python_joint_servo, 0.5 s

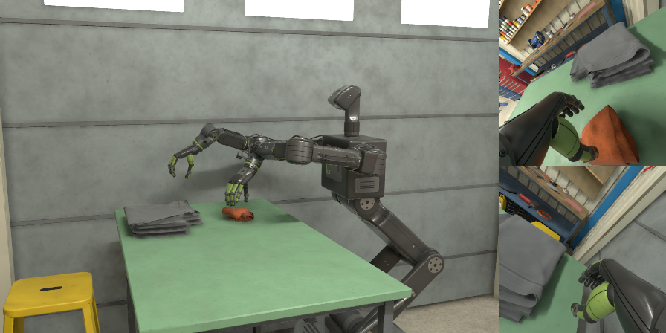R joints 90 25 -70 57 57 -65 31, 727 -188 978, 17 2 -98, 98 3 18, 40, tips 15 19 125, 21 74 126, 4 74 125, -13 75 122, -28 76 109. L joints 101 13 -98 94 64 -97 110, 522 25 900, 2 1 -100, -87 -49 -2, 74, tips 15 -2 124, 21 -92 126, 4 -92 126, -13 -92 122, -27 -91 109. Torso joints 309. Base. Camera 903 1822 1329, -23 -96 -16, -97 23 0
right.servo_j([1.573, 0.437, -1.229, 1.000, 0.990, -1.128, 0.537])
right.gripper.move(0.040)
right.move_thumb(0.015, 0.019, 0.125)
right.move_index(0.021, 0.074, 0.126)
right.move_middle(0.004, 0.074, 0.125)
right.move_ring(-0.013, 0.075, 0.122)
right.move_little(-0.028, 0.076, 0.109)
left.servo_j([1.761, 0.223, -1.713, 1.648, 1.123, -1.687, 1.918])
left.gripper.move(0.074)
left.move_thumb(0.015, -0.002, 0.124)
left.move_index(0.021, -0.092, 0.126)
left.move_middle(0.004, -0.092, 0.126)
left.move_ring(-0.013, -0.092, 0.122)
left.move_little(-0.027, -0.091, 0.109)
torso.move(0.309)
base.move(0.000, 0.000, 0.000)

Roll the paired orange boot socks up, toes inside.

right.move_index(0.021, 0.074, 0.125)
left.servo_j([1.706, 0.226, -1.710, 1.630, 1.133, -1.657, 1.911])
left.gripper.move(0.088)
left.move_thumb(0.015, 0.005, 0.124)
left.move_index(0.021, -0.098, 0.126)
left.move_middle(0.004, -0.098, 0.126)
left.move_ring(-0.013, -0.099, 0.122)
left.move_little(-0.028, -0.098, 0.106)
